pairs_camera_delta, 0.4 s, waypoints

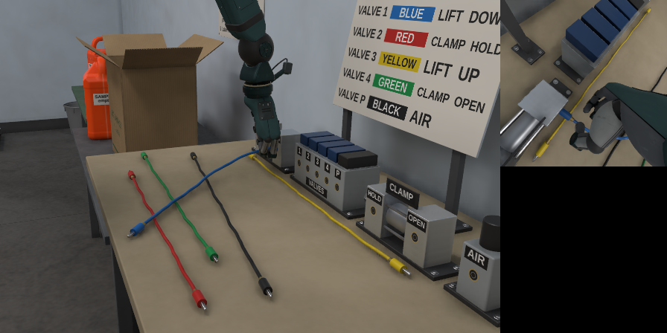R 27 -45 1219, -16 56 82, 29 82 -50, 13, tips 17 27 106, 17 67 108, 7 44 74. Base. Camera 406, 1 -95 -32

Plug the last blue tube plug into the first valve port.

position x=-55 y=-10 z=-106 rotation rx=+1.1 ry=-11.4 rz=-12.1 grip=+1 thumb thumb_x=+0 thumb_y=+0 thumb_z=+0 index index_x=+0 index_y=+0 index_z=+0 middle middle_x=+0 middle_y=+0 middle_z=+0 | base forward=+0 left=+0 turn_left=+0.0
